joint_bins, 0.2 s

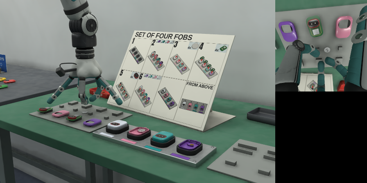R joints 22 44 111 -1 25 -37, 505 -177 845, 0 0 -100, 96 27 0, 21, tips 0 -19 132, 113 -37 129, 11 15 132, -11 15 132, -112 -36 129. Torso joints 755. Base. Camera -388 -700 1138, 90 35 -24, 36 -93 -1

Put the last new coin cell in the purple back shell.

121 137 123 127 125 145 34 128 128 128 128 128 128 128 128 128 128 128 128 128 128 128 128 128 128 128
